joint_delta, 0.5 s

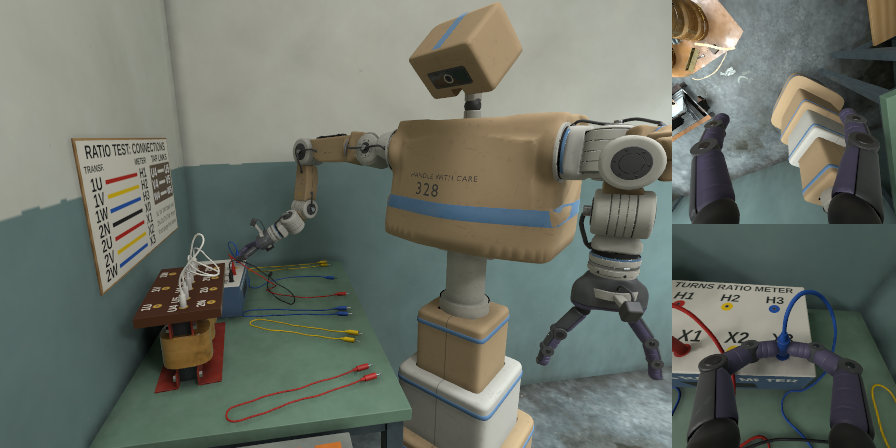R joints 13 94 -98 95 50 -32 -161, 256 -722 122, 68 -53 -50, -61 -79 2, 7, tips 0 -13 130, 0 11 131. L joints 101 61 -102 141 -84 0 -71, 251 330 182, 0 0 -100, 47 -88 0, 126, tips 0 75 146, 0 -74 147. Torso joints 533. Base. Camera 880 400 531, -69 -69 -23, -70 71 -3

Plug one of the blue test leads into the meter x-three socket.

R495472497471505498505493t500517488i500475481 L500499500499500501500500 B500500500
